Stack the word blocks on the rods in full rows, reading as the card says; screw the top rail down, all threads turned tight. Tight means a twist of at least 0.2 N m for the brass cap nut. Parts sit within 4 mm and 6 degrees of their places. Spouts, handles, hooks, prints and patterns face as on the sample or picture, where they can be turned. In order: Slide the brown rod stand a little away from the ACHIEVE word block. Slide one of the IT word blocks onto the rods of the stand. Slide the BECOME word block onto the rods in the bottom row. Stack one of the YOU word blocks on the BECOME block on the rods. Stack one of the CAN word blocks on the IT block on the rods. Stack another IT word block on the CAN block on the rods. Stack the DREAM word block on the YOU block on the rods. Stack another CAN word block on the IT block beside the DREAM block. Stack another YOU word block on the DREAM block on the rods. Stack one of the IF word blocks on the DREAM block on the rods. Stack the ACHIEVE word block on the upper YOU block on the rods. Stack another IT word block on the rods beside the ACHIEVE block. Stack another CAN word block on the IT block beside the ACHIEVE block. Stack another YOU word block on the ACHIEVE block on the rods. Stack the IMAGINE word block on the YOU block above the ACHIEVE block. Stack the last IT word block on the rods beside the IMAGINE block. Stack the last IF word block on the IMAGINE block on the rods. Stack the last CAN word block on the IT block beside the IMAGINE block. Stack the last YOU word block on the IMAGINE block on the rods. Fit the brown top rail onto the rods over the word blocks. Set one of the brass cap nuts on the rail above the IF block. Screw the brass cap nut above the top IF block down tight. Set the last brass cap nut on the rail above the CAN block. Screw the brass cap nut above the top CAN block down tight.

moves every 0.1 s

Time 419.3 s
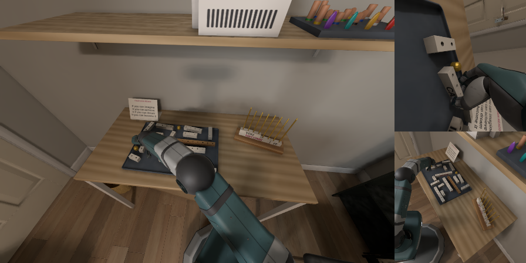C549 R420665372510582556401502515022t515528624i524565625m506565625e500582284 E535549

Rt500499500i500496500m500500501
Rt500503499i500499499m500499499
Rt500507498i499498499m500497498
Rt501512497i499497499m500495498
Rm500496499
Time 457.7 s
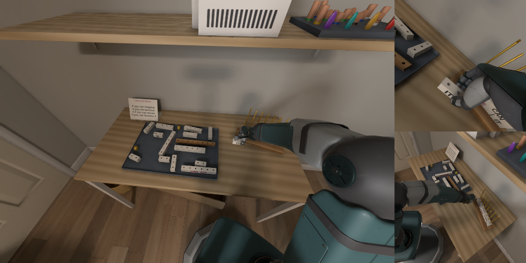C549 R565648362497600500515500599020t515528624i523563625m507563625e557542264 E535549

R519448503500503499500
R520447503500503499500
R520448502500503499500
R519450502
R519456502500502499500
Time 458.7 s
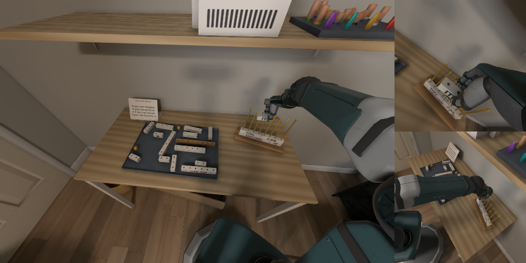C549 R587605365501600500526500597020t515528624i523563625m507563625e560537252 E535549

R543485502500505498500
R543489501500505498500i500495499
R546494501500505498500
R550497501500506498500
R547498500500505498500
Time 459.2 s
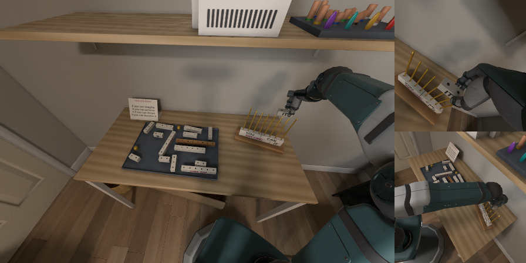C549 R608601365504600499534500594020t515528624i524563625m507563625e566540257 E535549

R539499499500504498500
R525503498
R514507499500501499500
R506507499
R503505499
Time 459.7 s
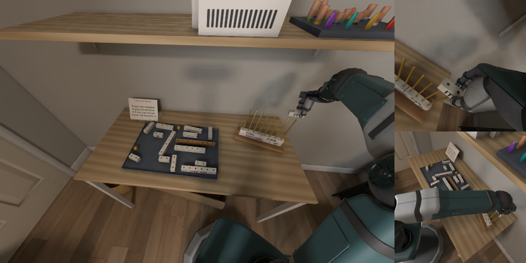C549 R622602365506600498539499592020t515528624i524563625m507563625e570542260 E535549

hold
hold
hold
R501502501
R501504501
R501505502
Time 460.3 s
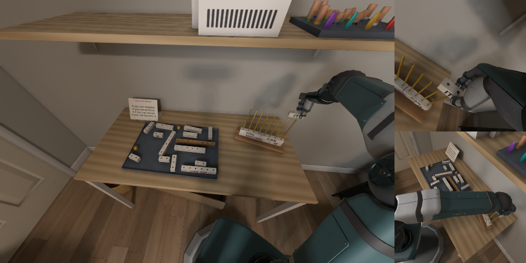C549 R623604365507600499539499592020t515528624i524563625m507563625e570542260 E535549

R500504501
R500504501
R500505500
R500505500
R500504500
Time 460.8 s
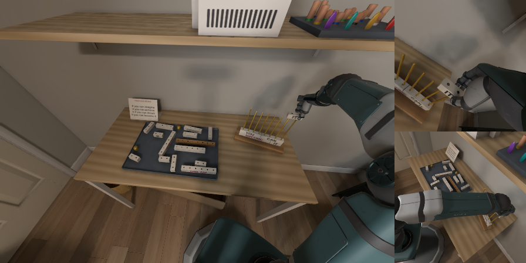C549 R623606366507600498539499592020t515528624i524563625m507563625e570542261 E535549

hold
hold
hold
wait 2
R501504500
R501507500
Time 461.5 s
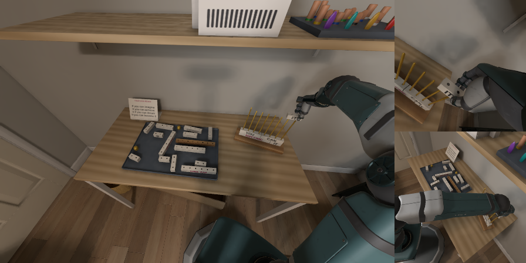C549 R623608366507600498539499592020t515528624i524563625m507563625e570542261 E535549

R501508500
R500507499
R500505499
R500502500
hold
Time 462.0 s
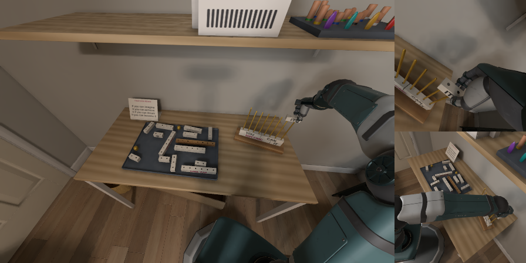C549 R623610366507600499539499592020t515528624i524563625m507563625e571542262 E535549

hold
R500505500t500509498i499496499m499496499
R500511500t500508498
R500514500t500507498i500497499m500497499
R500514500500502501500t501506499
R502513499502507504500m500497499
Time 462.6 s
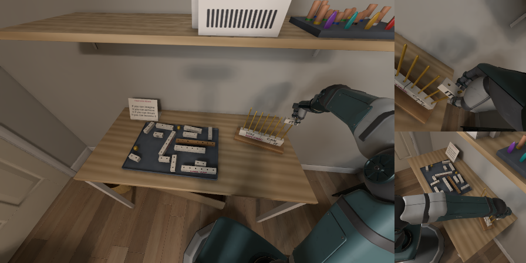C549 R623615366506600498540499592020t514528624i524563625m506564625e571543263 E535549

R503513498505511507500
R503511497506514508500t501506499i499498500
R503509497506516509500
R504509497506516510500
R504511497506516510500
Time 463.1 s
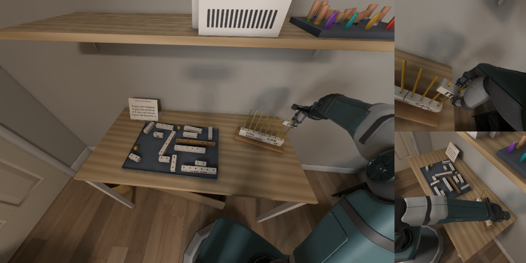C549 R624620365492599509561498579021t514528624i524563625m506565626e572543262 E535549

R504512497506514509500
R503515497505512507500
R502517498503507504500
R502519499501503502500t502503499m500498499
R502523499m500499500
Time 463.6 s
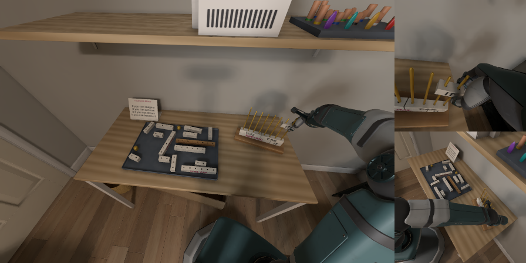C549 R625628365484597518574500567019t515529624i524563626m506562625e573544263 E535549

R501528500
R500529500
R500526500
R501523499
R501520500
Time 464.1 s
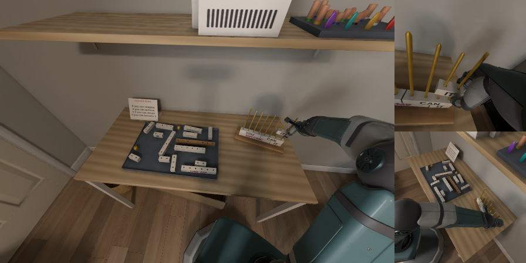C549 R625642364484597518574500567020t515528624i524563626m506562625e576547268 E535549

R500516500
R500512500
R500508499t500504499
R501505500
R501502500
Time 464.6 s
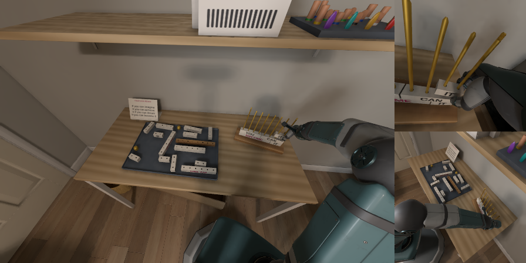C549 R625648364484597518574500567019t515528624i524564626m506562625e577549270 E535549

hold
hold
Rt500502500i500499500
R500499500t501500500i500499500
Rt500498500i500502500m500502500
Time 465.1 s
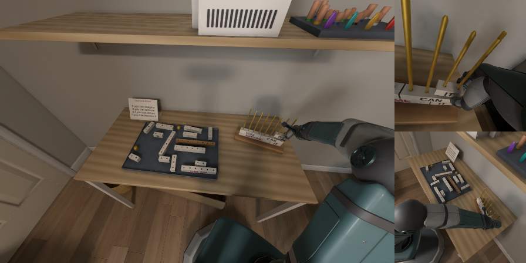C549 R625648364484597518574500567020t515528624i524564626m506562625e577549270 E535549

Rt500496500i500504500m500505500
Rt500493500i500509499m500509500
Rt500495500i500507499
Rt500498500i500504500
R500499500t500501500i500499500
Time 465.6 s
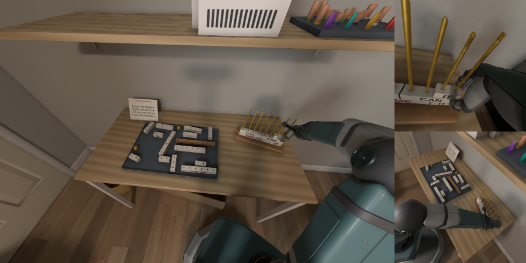C549 R625648364484597518574500567034t515522624i524572625m506570625e577549270 E535549

R500492500
R500482500
R500467500
R500455499
R500447499
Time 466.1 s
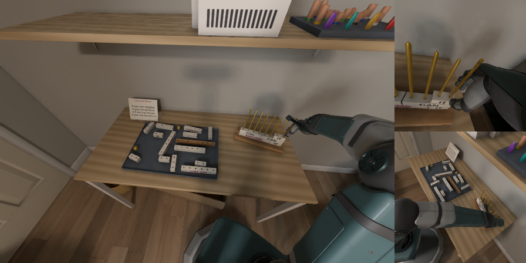C549 R625635364484597518574500567033t515523624i524570625m506571625e574545265 E535549

R500445500
R500444501
R500446501
R500454500
R500465500
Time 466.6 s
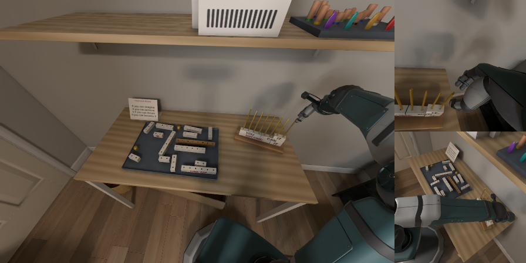C549 R625608364484597518574500567033t515523624i524570625m506571625e570541258 E535549

R500479500
hold
hold
hold
hold
hold
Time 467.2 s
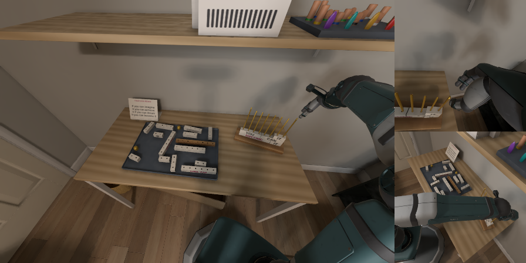C549 R625602364484597518574500567033t515523624i524570625m506571625e570541257 E535549

B500500492
B500500476
R501500500 B500500457
R502500499 B500500444
B500500441
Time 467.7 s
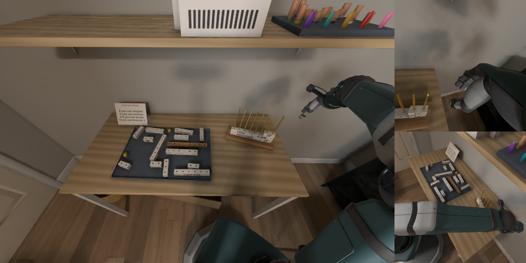C549 R625602364484597518574500567033t515523624i524570625m506571625e570541257 E535549

R500500500500500500500 B500500447
B500500461
B500500480
R499499500 B494500490
R498499500 B481500484
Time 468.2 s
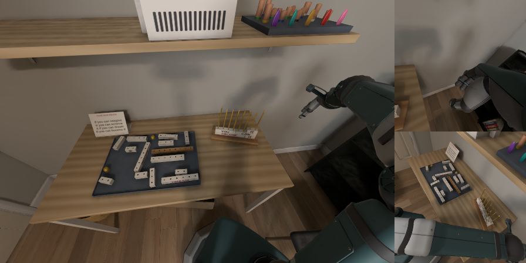C549 R625603364484597517574500567033t515523624i524570625m506571625e570541257 E535549

R499499498 B466501468
R500498497 B453502454
B444503446
R500500499 B439503443
B440503444
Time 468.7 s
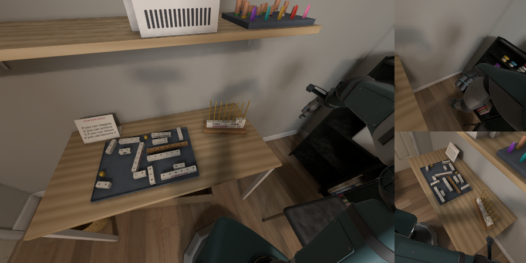C549 R625602364484597517574500567033t515523624i524570625m506571625e570541257 E535549

B446503449
B456502457
B468501471
R500501502 B484500486
R499501503
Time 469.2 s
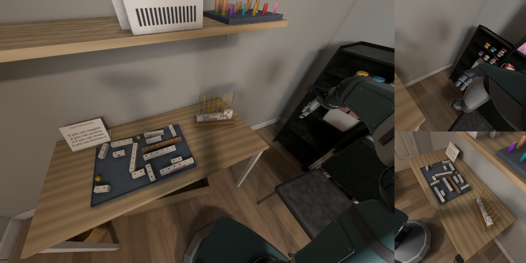C549 R625602364484597518574500567033t515523624i524570625m506571625e570541258 E535549

hold
hold
hold
hold
R501500500
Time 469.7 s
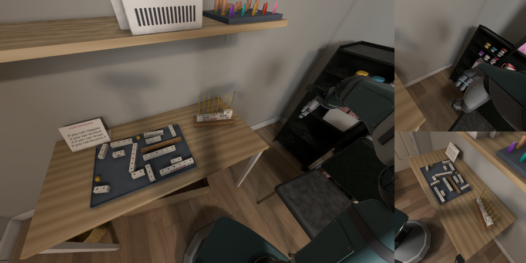C549 R625602365484597518574500567033t515523624i524570625m506571625e570541258 E535549

hold
hold
hold
R491503500500498500500
R480506500500497500500
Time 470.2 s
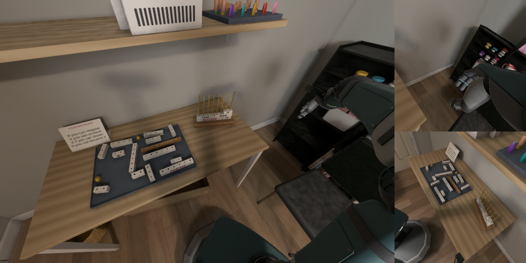C549 R622603364484597517573500568033t515523624i524570625m506571625e569540257 E535549

R467509500500494500500
R457512500500492500500
R450514499500491500500
R447514499500491500500
R446515498500490500500
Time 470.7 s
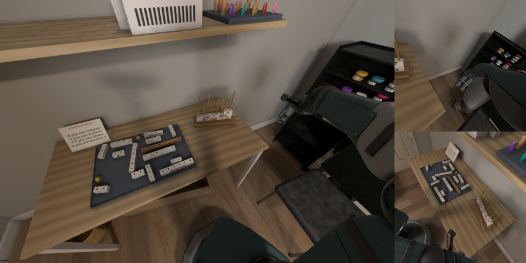C549 R599610364482597515563500578033t515523624i524570625m506571625e563538252 E535549

R446515497499490500500
R446515496499490500500
R446515495500490500500
R446515495500489500500
R446515494500489500500
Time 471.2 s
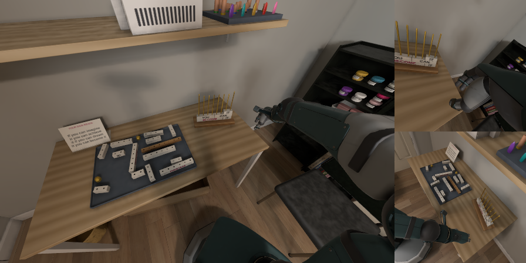C549 R572618361480597511546500589033t515523624i524570625m506571625e557536248 E535549

R446515493500489500500
R446514491500489501500
R446514490499489500500
R446515490499488500500
R446515489500488500500
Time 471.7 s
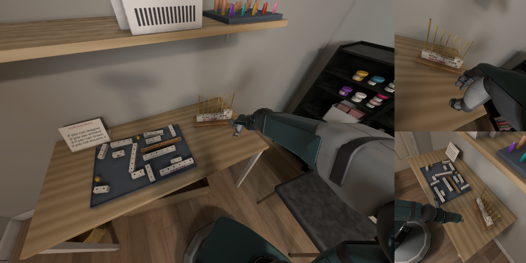C549 R546626356479598506527500596033t515523624i524570625m506571625e553535246 E535549

R446515488500488501500
R446515487500488501500
R447515486500488500500
R447515485500488500500
R447516484499488500500
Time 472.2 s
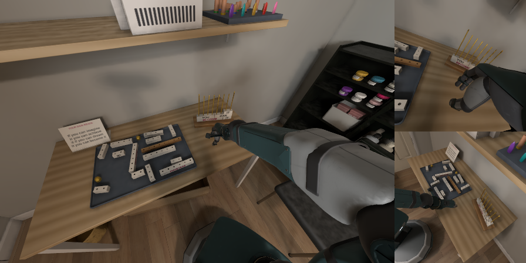C549 R519634349478598501506500600033t515523624i524570625m506571625e549536247 E535549

R447515484500488500500
R448515483500488500500
R448515481500488500500
R448516480500488500500
R449516479500488500500
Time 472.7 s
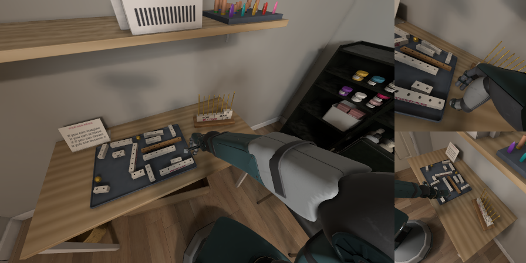C549 R494642340479598496484500599033t515523624i524570625m506571625e543537251 E535549

R449516478500488500500
R449515478500488500500
R450515478500489501500
R455514478500490501500
R460513480500491500500
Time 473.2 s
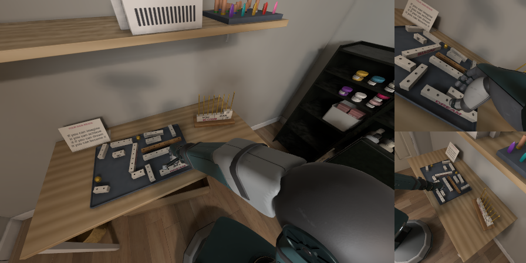C549 R470650330481598492464500593033t515523624i524570625m506571625e534540255 E535549

R470515485500493500500
R480517489500495500500
R489514494
R495509497
R498505499
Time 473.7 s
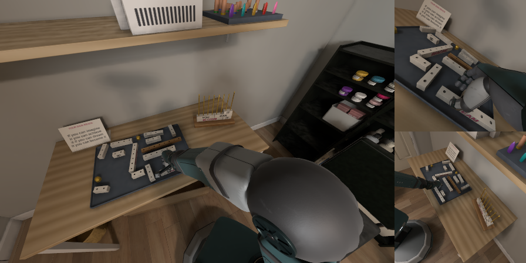C549 R462656326481598491459500591033t515523624i524570625m506571625e528543258 E535549

hold
hold
hold
R501506499
R501513499
R501516500
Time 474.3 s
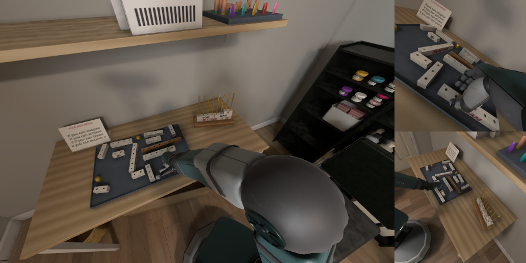C549 R462660326481598491459500591033t515523624i524570625m506571625e526544259 E535549

R501516500
R501512500
R500509500
hold
R500501500
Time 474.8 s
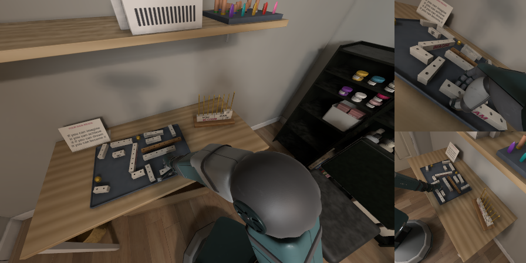C549 R462665326481598491459500591033t515523624i524570625m506571625e524546263 E535549

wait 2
Rt500504500i500495500m500495500
hold
Rt500504500i500495500
Rt500503500i500495500m500495500
Rt500503500i500495500
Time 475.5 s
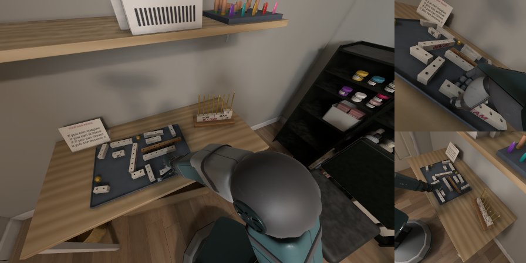C549 R462665326481598491459500591024t515527624i524565625m506566625e524546262 E535549

Rt500499500i499500500m500495500
Rt500504499i499498499m500499499
Rt501514496i499494498m500495497
Rt503524493i499489497m500491496
Rt503525491i498488496m500489495
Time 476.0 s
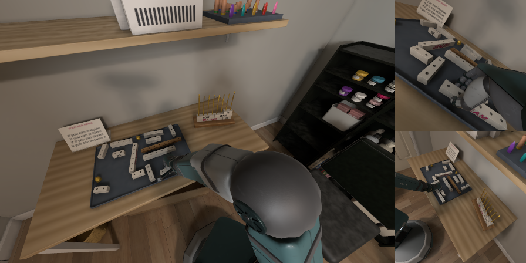C549 R462665326481598491459500591020t515528624i524563625m506563625e524546262 E535549

Ri498487496
Rm499488495
Ri498486495
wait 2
R500491500
R500481500
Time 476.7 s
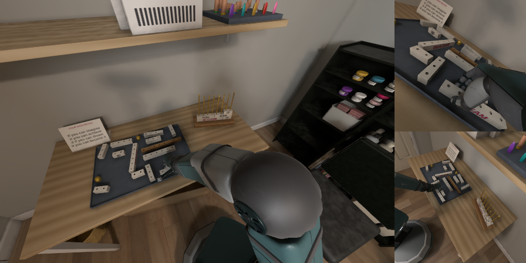C549 R462664326481598491459500591018t515529624i524562625m506563625e524546262 E535549

R502472501
R504470504500501500500
R510476512500503500500
R517485520500505499500
R526494529500507499500
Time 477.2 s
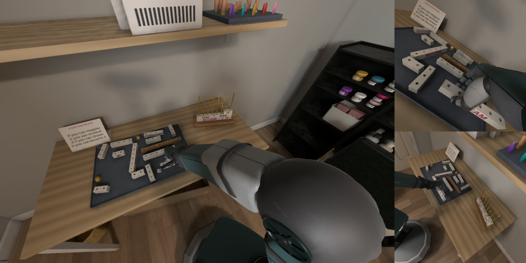C549 R466652330481598492462500593018t515529624i524562625m506563625e530542257 E535549

R533500535501508499500
R537503539501508498500
R538503539501508498500
R537503536501508498500
R536503534501508499500
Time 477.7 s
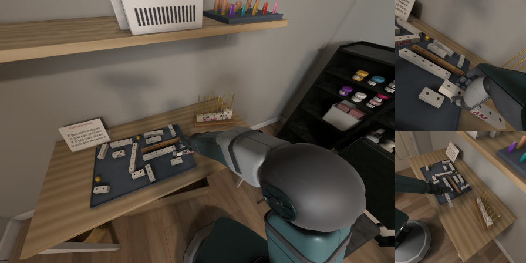C549 R484652349482598496476500597018t515529624i524562625m506563625e534544264 E535549

R535507532500507499500
R534513530500507498500
R531516527501506499500
R526517522501505499500
R517519513
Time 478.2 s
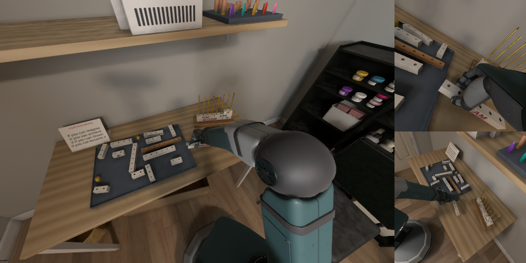C549 R499659363484599498488500599018t515529624i524562625m506563625e537549274 E535549

R509520507
R505516503
R503510501
R501505499500500500500
hold
